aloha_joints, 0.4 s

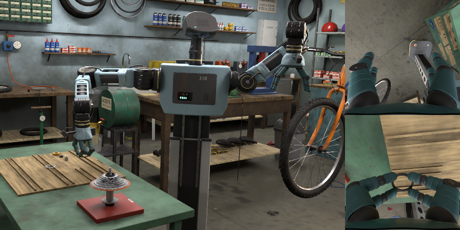R joints 90 105 -109 118 -97 74 -18, 309 -459 107, -2 2 -100, -85 -53 1, 17, tips 19 -17 109, 19 17 109, -19 18 109, -19 -19 109. L joints 11 128 10 107 133 -98 110, 353 368 444, 0 0 -100, 0 -100 0, 112, tips 19 66 131, 19 -66 131, -19 -66 131, -19 66 131. Torso joints 720. Base. Camera 1946 -57 595, -98 -2 -17, -3 100 4
[0.197, 2.230, 0.180, 1.864, 2.316, -1.715, 1.914, 1.00, 0.019, 0.066, 0.131, 0.019, -0.066, 0.131, -0.019, -0.066, 0.131, -0.019, 0.066, 0.131, 1.579, 1.833, -1.907, 2.056, -1.700, 1.298, -0.320, 0.15, 0.019, -0.017, 0.109, 0.019, 0.017, 0.109, -0.019, 0.018, 0.109, -0.019, -0.019, 0.109, 0.720, 0.000, 0.000, 0.000]

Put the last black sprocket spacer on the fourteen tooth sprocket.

[0.199, 2.229, 0.179, 1.865, 2.316, -1.716, 1.914, 1.00, 0.019, 0.066, 0.131, 0.019, -0.066, 0.131, -0.019, -0.066, 0.131, -0.019, 0.066, 0.131, 1.614, 1.473, -1.812, 1.878, -1.572, 1.386, -0.159, 0.02, 0.019, -0.015, 0.108, 0.019, 0.012, 0.106, -0.019, 0.013, 0.106, -0.019, -0.013, 0.106, 0.720, 0.000, 0.000, 0.000]
